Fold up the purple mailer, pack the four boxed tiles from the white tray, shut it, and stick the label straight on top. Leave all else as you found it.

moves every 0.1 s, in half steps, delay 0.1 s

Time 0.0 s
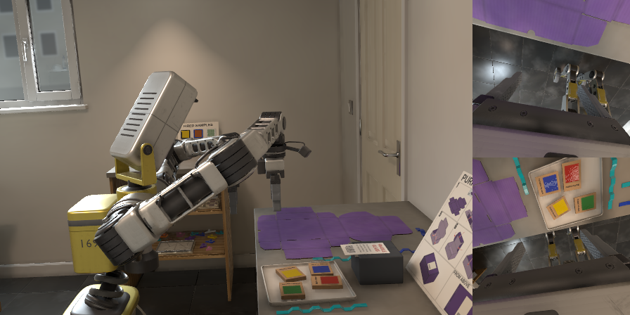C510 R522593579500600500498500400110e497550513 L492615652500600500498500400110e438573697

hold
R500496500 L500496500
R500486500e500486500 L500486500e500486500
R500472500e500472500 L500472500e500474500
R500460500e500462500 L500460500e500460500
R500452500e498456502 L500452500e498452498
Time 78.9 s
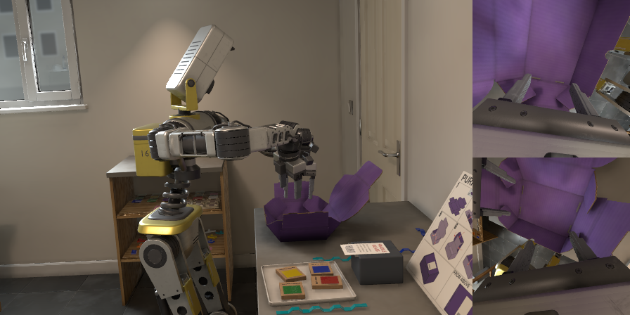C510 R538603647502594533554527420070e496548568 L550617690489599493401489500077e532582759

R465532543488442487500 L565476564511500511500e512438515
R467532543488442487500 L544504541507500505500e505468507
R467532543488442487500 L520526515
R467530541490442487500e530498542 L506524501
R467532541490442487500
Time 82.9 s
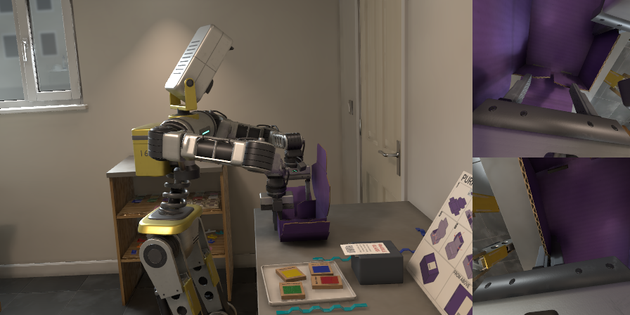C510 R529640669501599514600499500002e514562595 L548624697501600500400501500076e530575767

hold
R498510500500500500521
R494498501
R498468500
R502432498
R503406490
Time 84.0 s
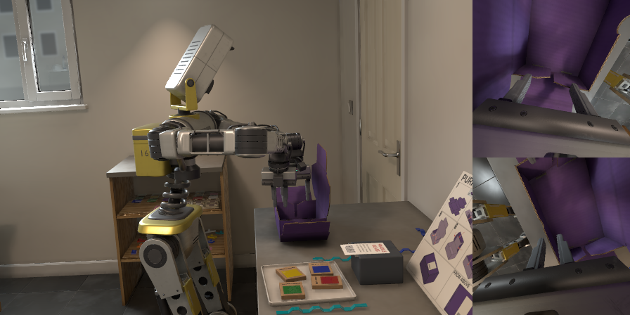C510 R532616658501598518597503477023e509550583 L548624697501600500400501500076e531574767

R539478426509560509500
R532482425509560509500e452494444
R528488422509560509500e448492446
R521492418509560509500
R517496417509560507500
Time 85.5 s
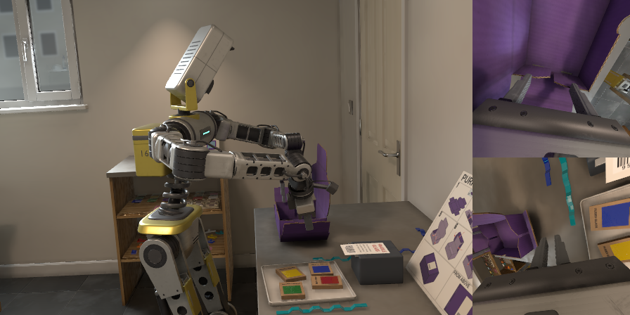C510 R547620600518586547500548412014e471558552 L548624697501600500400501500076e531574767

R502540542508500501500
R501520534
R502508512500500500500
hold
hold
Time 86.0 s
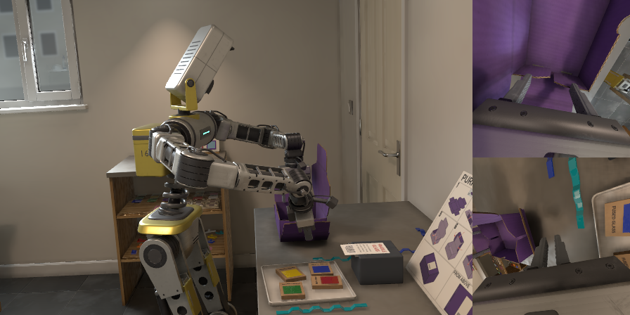C510 R547625605518585550500551414014e473560553 L548624697501600499400501500076e531574767

R502482544498500500509e517486506
R503464584498500500523e532476512
R503462582494500499500
R502476558492500501515
R501490552490500501500
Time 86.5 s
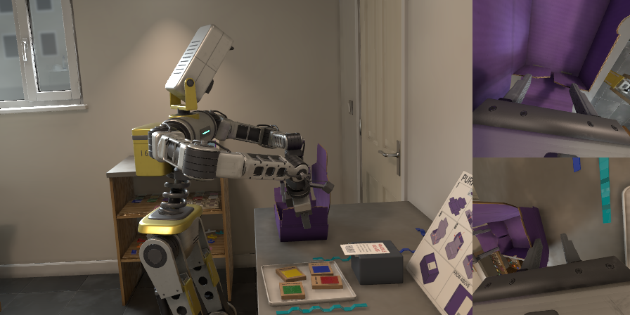C510 R547617620518586547500548412052e479556555 L548624697501600500400501500076e531574767

R501494552488498502513
R501500554488498502500
R501504554490500501500
R503504552488500500500
R503504550486500500500e545482534
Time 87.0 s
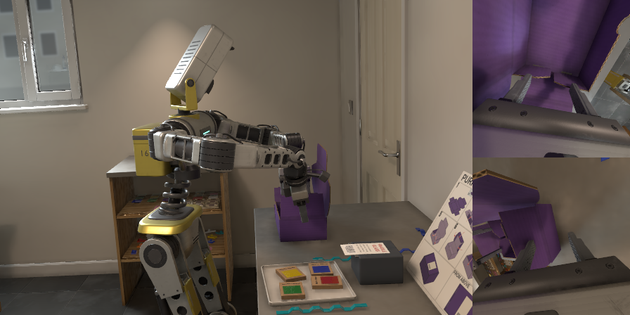C510 R547616633517590540500540408065e487553560 L548624697501600499400501500076e531574767

R503512554486500500500e550484542
R503524554486500500500e550494546
R502536546486498500500e546502546
R501546536484498500503
R503546524478500501503
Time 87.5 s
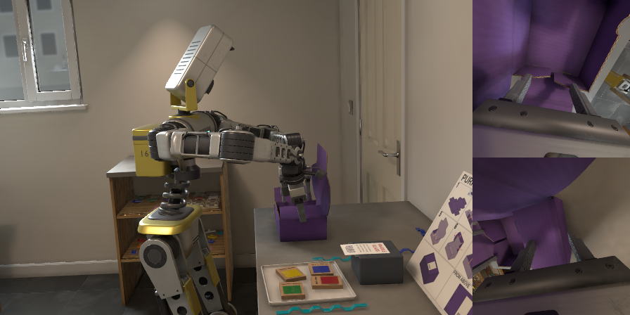C510 R547622645518595527500527404065e499551571 L548624696501600499400501500076e531575767

R503544510474500501492
R502542500472500500500
R500542498474500499486
R501542492480500501500
R499536494490500501490
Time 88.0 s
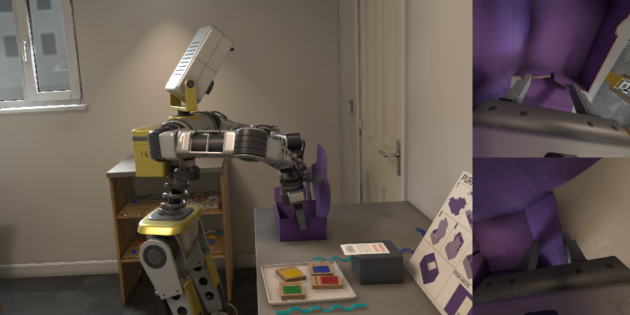C510 R547633646518598501500501400047e509552584 L548624697501600499400501500077e531575767

R500530488496500503486
R499522490500500502483
R500512488
R500510488500500500490
R504506485499500492490
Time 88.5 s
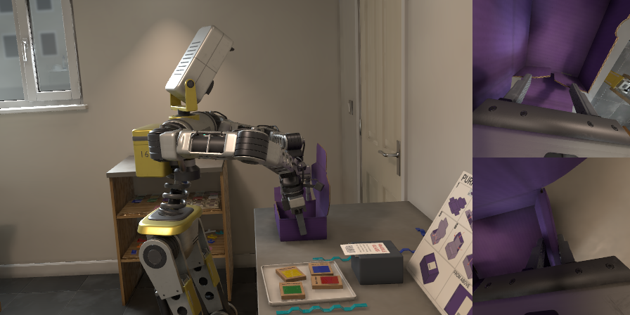C510 R547636643518598500500500400024e509554584 L548624697501600499400501500076e531575767

R508504483497500480490e492492487
R516506484496500470500
R522510487495500462500
R525510489495502460495
R525512491497502462492
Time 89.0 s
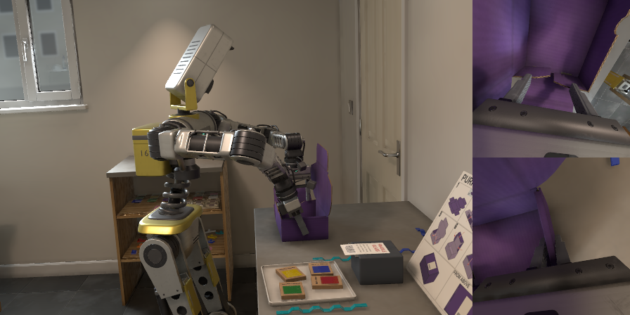C510 R550635641540591501501501400014e507553580 L548624697501600499400501499076e530574767

R519514491497502476500
R509518495499502490500
R505524493
R503530494
R503534492
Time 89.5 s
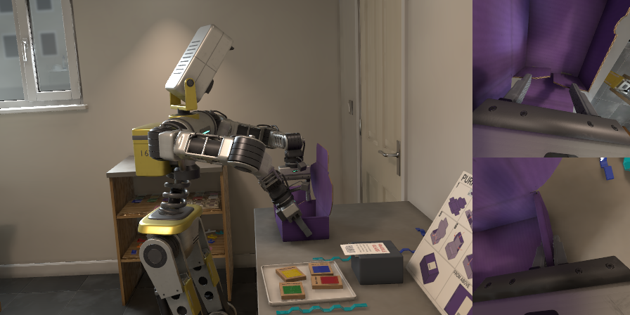C510 R552637641554584501501501400010e506558579 L548624697501600499400501499076e531574767

R503536490498504502503
R503534490
hold
hold
R505530493
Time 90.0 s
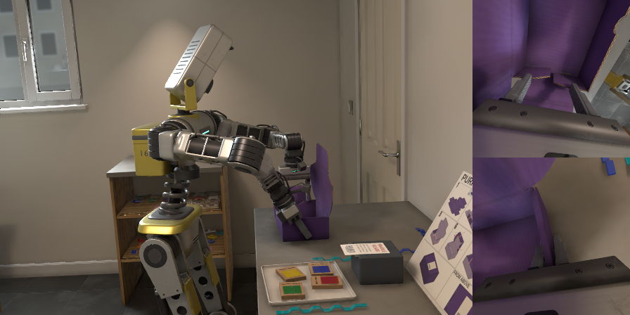C510 R552638641551586501501500400013e506558579 L548624697501600499400501499076e531574767

hold
hold
R506516503498498518517e512486517 L487480506502500502474
R504506516497494541537 L477446511502500500460
R497500525498496549500 L485436522500494484460
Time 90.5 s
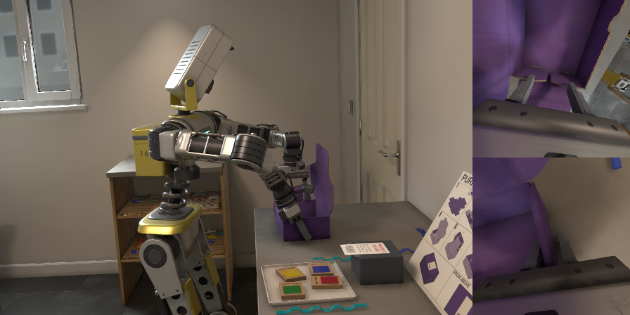C510 R552639642541591500502500400044e507556580 L546621697501600500400501499050e531574767

R483498524498498549500 L491452536499484474479
R486506514500500530500 L498474543494466485500
R495516507501500510500 L506490542490450503500
R500520500 L505498540487442512500
R500522500 L506500542487442512500
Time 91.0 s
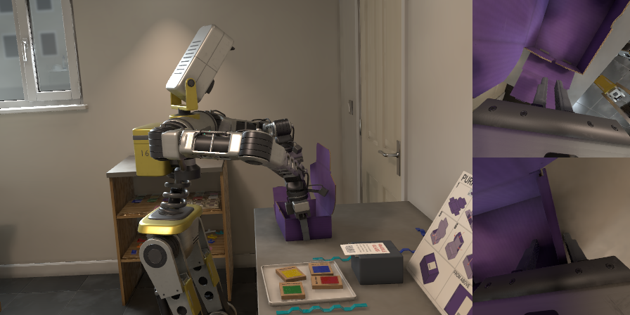C510 R549640646514599500504500400049e511555588 L545612707510599498405509470015e525569777

R500524500 L506502542486444514500
L506500542486444514500
L505500540488442514500
L505500540488442514500
L503502538486444514500
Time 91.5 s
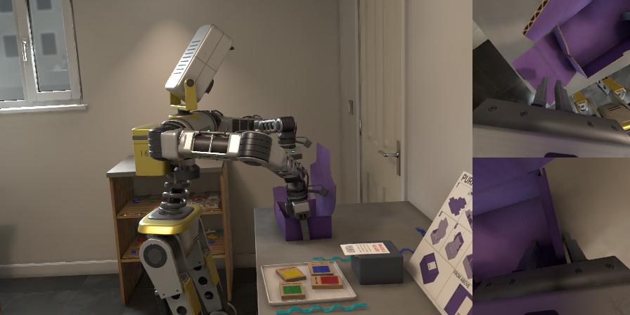C510 R550640646514599502504501400049e511555588 L545611718502599488434492425015e514566788

L503500538485444512500
L503500536487442512500
L503500536488442514500
L501500536488444514500
L501504536485448512500
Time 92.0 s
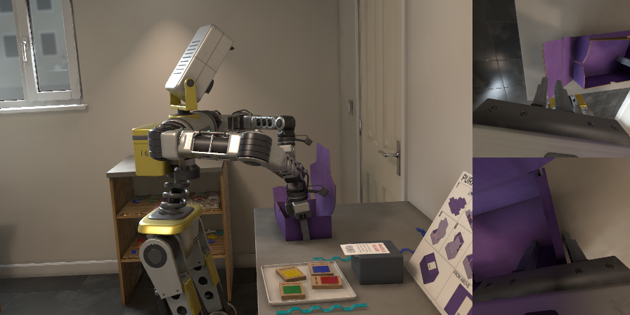C510 R550640646514599502504501400049e511555587 L545611728500597476484476404015e501560797

L506516548477468509500
L510534557468490504500
L510556545467500498500
L506568517475500497500
L504560481486500500500
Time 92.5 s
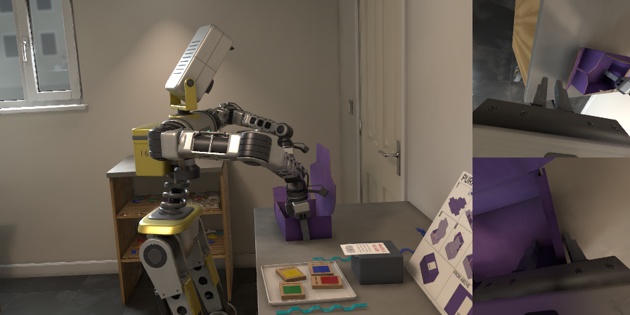C510 R550640646514599502504501400049e511555587 L546621739502588452503452412015e487551802

L504542457492500499500
L503522465
L502506486
hold
hold
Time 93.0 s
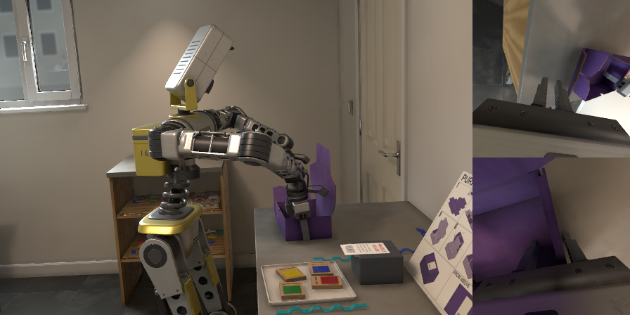C510 R550640646514599502504501400049e511555587 L546626733502586449503449414015e491554801

L503478459502496502508
L504458421502494502523
L504458423506494501500
L505470445508498501515
L506482451510500501500e544524480
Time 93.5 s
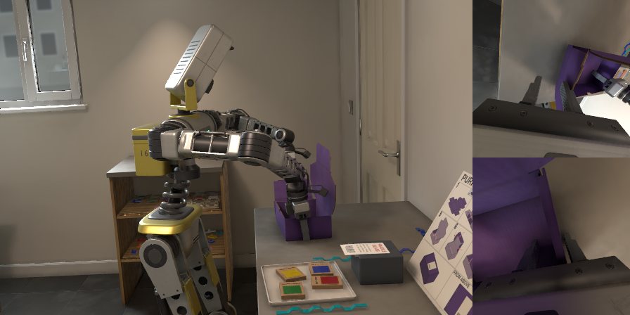C510 R550640646514599502504501400049e511555588 L547618719504588452507452412053e497559798

L505490449510500501512e549522475
L506496441508500501500
L507500445510500501500
L505502449512500500500
L505504447512500502500
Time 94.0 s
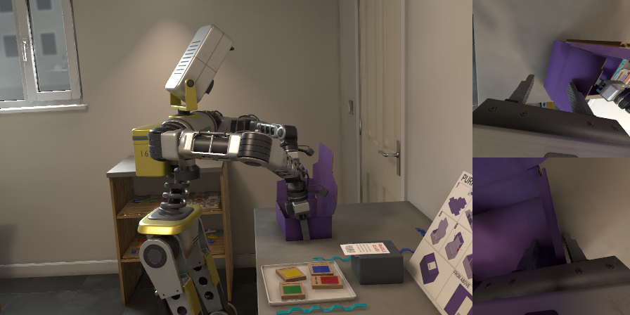C510 R550640646514599502504501400049e511556587 L548616705503592462507461408065e512566790

L505514445512500502500
L507526447512500500500
L506538455514500502500
L505544465518500502503
L503546477522500501500
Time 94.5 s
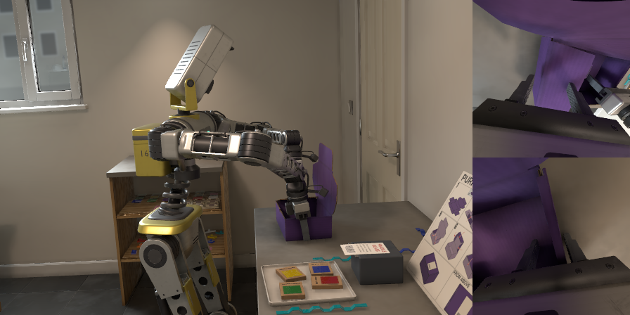C510 R550640646514599502504501400049e511556587 L548622694502596473507473404065e523572778

L503546490527500503492
L502544500529500502500
L503542504526500501486
L501542510518500498500
L501540506509500493490
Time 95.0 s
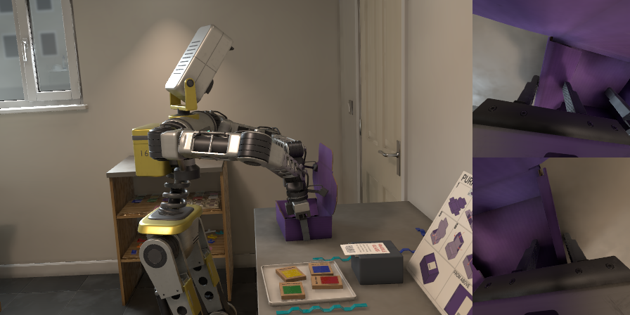C510 R550640646514599502504501400049e511556587 L549632693502600498507498400048e531576765

L500532512505500491486
L499522510499500490490
L499512510499500492490
L500506512501500490482e494494513
L504502514501500480500e494492515
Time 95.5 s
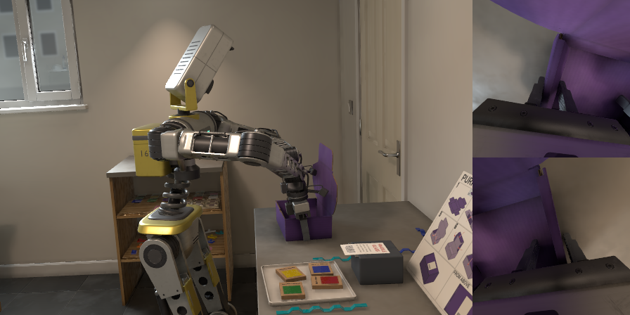C510 R550640646514599502504501400049e511556587 L548636696511599500507499400023e529577767

L508502515504498467500
L515504510505498461500
L521504509505498461500
L525506509505498461500
L523508507505498461493
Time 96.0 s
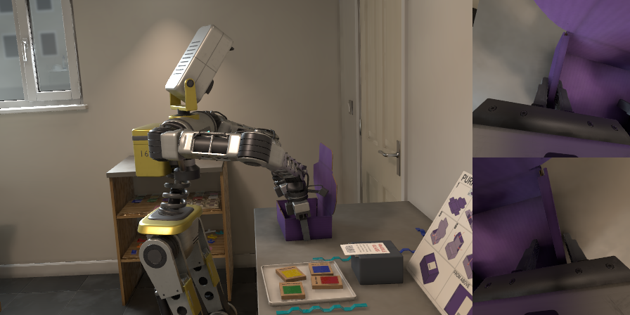C510 R550640646514599502504502400049e511556588 L551636698543590502507499400014e528579769

L515512506505498475495
L508518503
L507524505
L505528505502498500497
L503532508
